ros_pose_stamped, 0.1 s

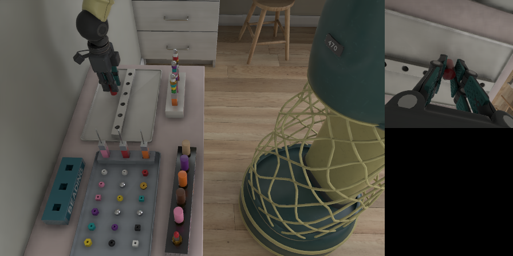R 723 -355 68, -1 -1 -100, -42 -91 1, 19. Camera 716 446 796, -20 -57 -79, -94 34 0
pose: {position: {x: 0.7230, y: -0.3545, z: 0.0684}, orientation: {x: 0.977, y: -0.212, z: -0.005, w: 0.004}}
gripper: {position: 0.0189}

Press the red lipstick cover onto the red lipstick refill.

pose: {position: {x: 0.7234, y: -0.3484, z: 0.1160}, orientation: {x: 0.977, y: -0.212, z: -0.005, w: 0.005}}
gripper: {position: 0.0000}
